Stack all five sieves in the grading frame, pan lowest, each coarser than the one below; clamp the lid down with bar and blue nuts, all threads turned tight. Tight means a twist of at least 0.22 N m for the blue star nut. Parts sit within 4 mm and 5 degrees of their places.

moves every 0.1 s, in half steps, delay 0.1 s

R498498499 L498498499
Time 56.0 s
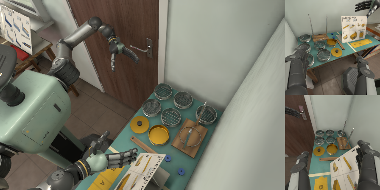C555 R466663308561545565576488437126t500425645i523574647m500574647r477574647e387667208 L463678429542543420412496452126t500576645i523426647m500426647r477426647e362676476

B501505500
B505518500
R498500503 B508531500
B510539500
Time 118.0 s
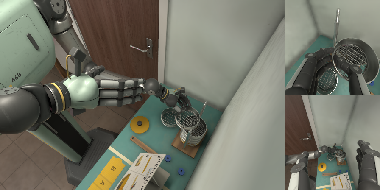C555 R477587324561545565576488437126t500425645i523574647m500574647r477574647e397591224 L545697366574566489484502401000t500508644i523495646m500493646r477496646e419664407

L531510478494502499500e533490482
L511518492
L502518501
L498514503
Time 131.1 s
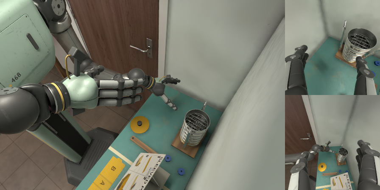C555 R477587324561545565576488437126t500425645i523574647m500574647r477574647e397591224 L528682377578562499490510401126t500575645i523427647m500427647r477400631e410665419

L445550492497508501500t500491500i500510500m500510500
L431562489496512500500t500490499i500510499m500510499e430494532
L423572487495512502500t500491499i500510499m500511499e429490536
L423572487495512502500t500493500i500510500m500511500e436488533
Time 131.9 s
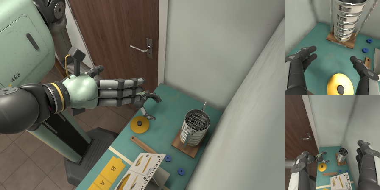C555 R477587324561545565576488437126t500425645i523574647m500574647r477574647e397591224 L501708371576564484476505403087t500557645i523451647m500452647r477400632e384661430

L423572487495512502500t500491500i500512500m500512500
L429566488495512502500t500491500i500512500m500512500
L441554490496510503500t500490500i500505500m500505500e486490517
L460536494497506501500t500490500i500505500m500505500
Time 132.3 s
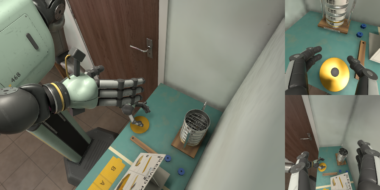C555 R477587324561545565576488437126t500425645i523574647m500574647r477574647e397591224 L485724368573564476467501405065t500548645i523465647m500465647r477400632e376658434

L480518498t500491500i500503500
Lt500490500i500503500
Lt500498500i500502500m500502500
Lt500489498i500510498m500510498r500500499
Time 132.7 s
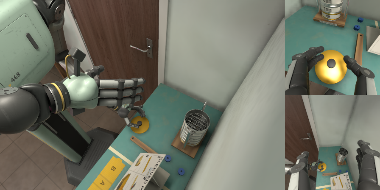C555 R477587324561545565576488437126t500425645i523574647m500574647r477574647e397591224 L480729367572564473465500406051t500538645i523469647m500470647r477400632e375657435

L499502502t500498499i500501500m500501500r500497498
L495518504498502499500t500498499
L493532508499502497500t500499501
L493538508499502497500t500498500
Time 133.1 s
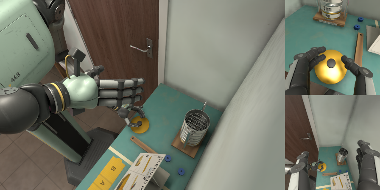C555 R477587324561545565576488437126t500425645i523574647m500574647r477574647e397591224 L480731367572564473464500407042t500533644i523473646m500473646r477400632e375657436

L495536504t500499500i500502500m500502500
L496530503t500496500i500505500m500505500
L497522501498500499500t500493500
L497514501t500490500i500505500m500505500
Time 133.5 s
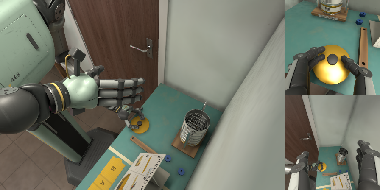C555 R477587324561545565576488437126t500425645i523574647m500574647r477574647e397591224 L479738368572563472464500407041t500531645i523473647m500473647r477399631e377658434

Lt500495500i500505500m500505500
Lt500495500i500505500m500505500
L498498503t500495500i500505500m500505500
Lm500499500
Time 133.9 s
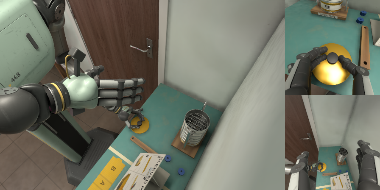C555 R477587324561545565576488437126t500425645i523574647m500574647r477574647e397591224 L479740367573563471464499407028t500524645i523479647m500478647r477399631e377658434

Lt500491497i500507498m500508498r500500499
Lt500481492i500513495m500517494r500503502
Lt500477489i500517493m500523491r500506505
Lt500481491i500511495m500521492r500506505
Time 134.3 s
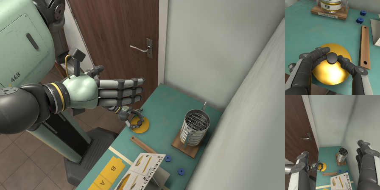C555 R477587324561545565576488437126t500425645i523574647m500574647r477574647e397591224 L479740368572563471464499407024t500520644i523487645m500478647r477402633e377658434

Lt500482493i500506498m500523492r500505503
Lt500485494i500500501m500521493r500504502
Lt500486495i500498501r500503502
Lt500488496i500497502m500519494r500507504
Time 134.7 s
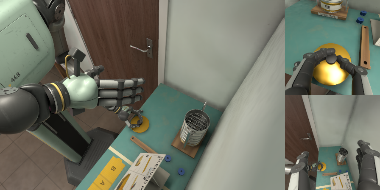C555 R477587324561545565576488437126t500425645i523574647m500574647r477574647e397591224 L479740368573563471464500407023t500518643i523498641m500477647r477410639e377658434

L500494500t500489497i500496502m500518495
L500486500t500490497r500505503
L502460501t500491497i500497501m500516495r500504502
L508434502t500492497i500497501m500515495r500503502e491492520
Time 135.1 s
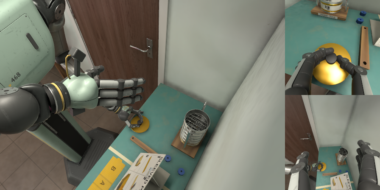C555 R477587324561545565576488437126t500425645i523574647m500574647r477574647e397591224 L479739368572563471464500407024t500519644i523494643m500477648r477416642e377658434

L530416503t500494498i500497501m500514496e503496523
L551408503t500495498i500497501m500513496r500502501e519502515
L564410504i500497501r500500499e529506509
L569412504m500515495r500499499e538510505
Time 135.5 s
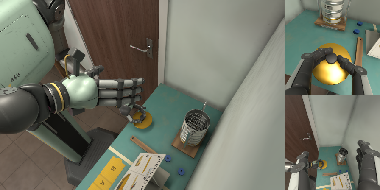C555 R477587324561545565576488437126t500425645i523574647m500574647r477574647e397591224 L485723368572563471464499407025t500519644i523491644m500477648r477419644e377657438

L569412504t500492498i500501500m500516495r500501500e545512502
L567410503t500490497i500502499m500516495r500503501e549512498
L567410503t500489496i500503499m500517494e553512495
L570410502e560514490
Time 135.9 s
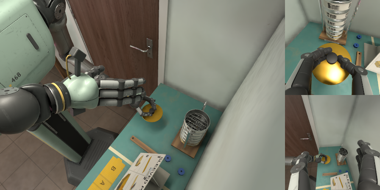C555 R477587324561545565576488437126t500425645i523574647m500574647r477574647e397591224 L500704368572563471464500407024t500520645i523490644m500478647r477420644e386659439

L573414500m500516495e567514483
L575424494t500490497m500515495e573514472
L582434480t500491497i500499500m500514495e583514457
L580452467m500514496e585510447
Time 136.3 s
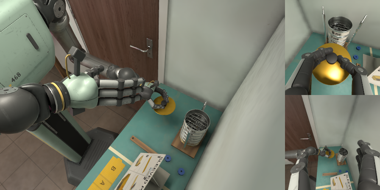C555 R477587324561545565576488437126t500425645i523574647m500574647r477574647e397591224 L516686368573563471464500407024t500520644i523492643m500478647r477422645e400662435

L567470466t500492498i500499501e570504452
L543488472m500515495
L520494484
Li500499500m500513496
